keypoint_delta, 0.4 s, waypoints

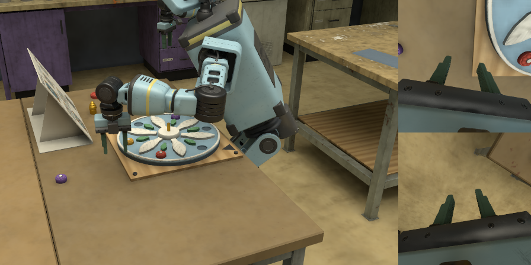R -155 691 2317, 0 100 1, -44 1 -90, 43. L -265 749 1336, 1 100 1, 98 -1 18, 53. Base. Camera 835, 1 46 89, 100 -1 0

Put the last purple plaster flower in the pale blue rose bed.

R500500500 L347507447498500501499499494 B500500500
